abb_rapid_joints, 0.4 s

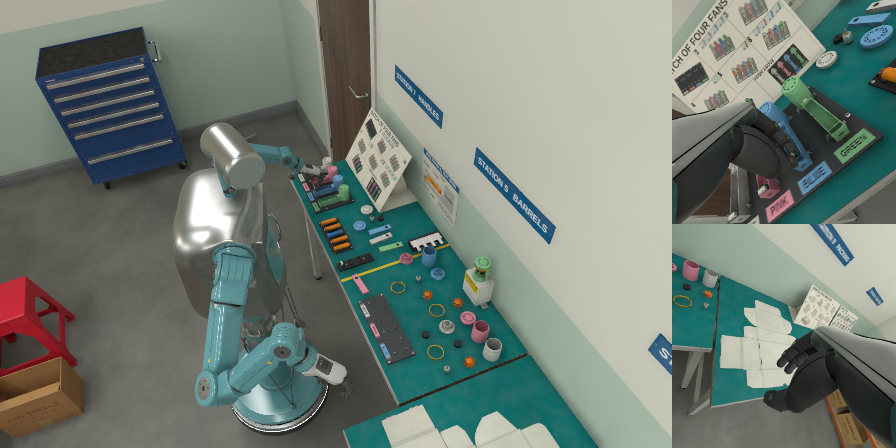R joints -22 50 63 132 59 -101 23, 287 -521 330, 1 0 -100, 91 -42 1, 38, tips 15 20 125, 21 73 125, 4 73 125. L joints -50 57 30 96 64 -28 3, 276 586 65, 0 0 -100, -97 -23 0, 3, tips 15 -37 124, 21 -55 125, 4 -55 125. Torso joints 398. Base. Camera 324 -1121 1536, 1 70 -71, 99 -9 -7
T_ROB_R: MoveAbsJ [-21.5,49.7,62.8,132.1,58.7,-100.9,22.7], vmax, fine, tool0;
T_ROB_R: g_MoveTo 38.1;
T_ROB_R: Set_thumb [15.1,20.3,124.5];
T_ROB_R: Set_index [21.3,73.4,125.5];
T_ROB_R: Set_middle [4.4,73.5,124.9];
T_ROB_L: MoveAbsJ [-50.4,56.6,30.0,96.1,64.1,-27.9,2.9], vmax, fine, tool0;
T_ROB_L: g_MoveTo 2.6;
T_ROB_L: Set_thumb [14.8,-37.0,124.0];
T_ROB_L: Set_index [21.2,-54.5,125.1];
T_ROB_L: Set_middle [3.9,-54.7,125.0];
Set_torso [397.8];
Set_base [0.0,0.0,0.0];

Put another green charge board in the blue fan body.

T_ROB_R: MoveAbsJ [-21.6,49.6,62.9,132.2,58.8,-101.0,22.7], vmax, fine, tool0;
T_ROB_R: Set_thumb [15.5,19.5,124.6];
T_ROB_L: MoveAbsJ [-49.2,60.0,27.6,93.7,67.9,-30.0,2.1], vmax, fine, tool0;
T_ROB_L: g_MoveTo 0.0;
T_ROB_L: Set_thumb [15.3,-46.1,121.0];
T_ROB_L: Set_index [20.2,-47.2,122.7];
T_ROB_L: Set_middle [4.3,-51.7,124.0];
Set_base [0.0,0.1,0.0];
